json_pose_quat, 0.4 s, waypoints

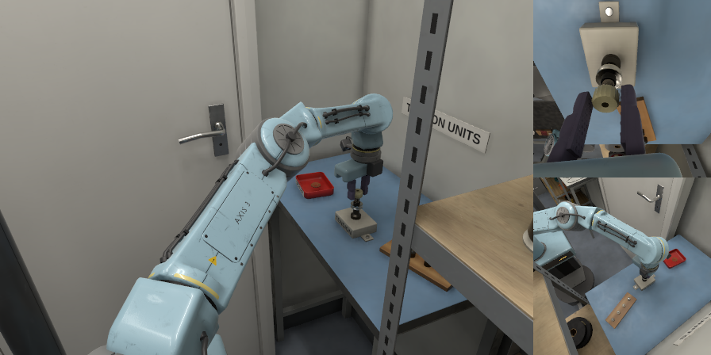R 609 451 103, 0 0 -100, 98 20 0, 31. Camera 126 -249 609, 28 83 -49, 94 -35 -5
{"arm": {"position": [0.609, 0.451, 0.103], "rotation": [0.003, -0.633, -0.774, 0.000], "gripper": 0.031}}

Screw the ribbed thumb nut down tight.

{"arm": {"position": [0.603, 0.462, 0.105], "rotation": [0.002, -0.242, -0.970, 0.000]}}
